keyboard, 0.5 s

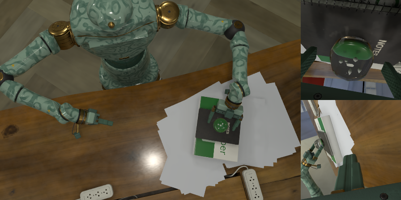R -194 1158 155, 85 50 -14, -50 86 8, 0. L 334 1181 155, -19 77 -61, 95 -1 -31, 110. Camera 1286, 0 97 23, 100 0 0

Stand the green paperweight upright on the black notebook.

L> a6 r62 w44
